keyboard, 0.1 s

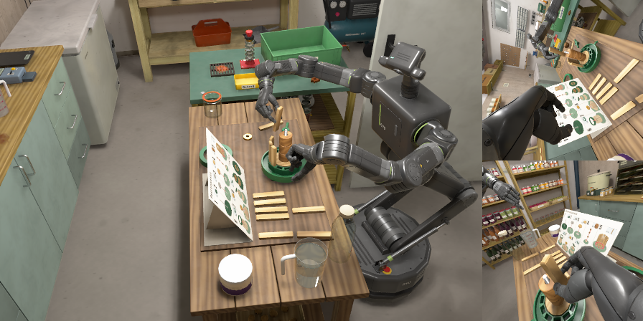R 106 1031 1439, 53 68 -51, -69 0 -72, 10, tips 15 29 124, 15 64 126, 7 45 65, -10 42 57, -22 42 52. L 132 933 1002, -53 85 -4, 8 0 -100, 16, tips 15 -25 124, 15 -69 125, 7 -43 74, -10 -40 66, -22 -39 60. Base. Camera 1286, -2 66 75, 100 4 0

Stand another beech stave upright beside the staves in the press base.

R> d1 f19 w7 k3 e2 l2 x10
